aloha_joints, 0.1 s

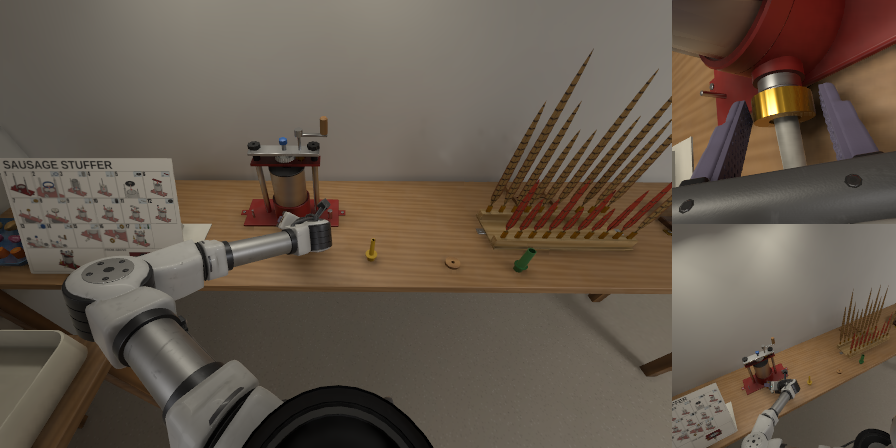R joints -62 90 111 113 158 75 -57, 828 145 39, 71 43 -56, 1 -80 -60, 52. Torso joints 601. Base. Camera 251 1 615, 71 1 -70, 1 -100 0
[-1.076, 1.563, 1.936, 1.981, 2.751, 1.310, -0.994, 0.47, 0.601, 0.000, 0.000, 0.000]

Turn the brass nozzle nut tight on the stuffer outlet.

[-1.222, 1.523, 1.829, 1.974, 2.545, 1.031, -0.990, 0.47, 0.599, 0.000, 0.000, 0.000]
